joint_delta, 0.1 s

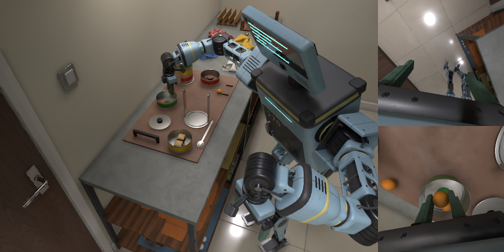R joints -27 91 38 82 -88 79 -11, 377 -657 92, 0 0 -100, -5 100 0, 31. L joints 128 52 -77 89 100 -115 40, 498 340 358, 0 0 -100, 0 -100 0, 110. Torso joints 447. Base. Camera 779 627 1077, -27 -67 -69, -92 40 -4

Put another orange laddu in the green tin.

R493504493497505487499499 B500500500
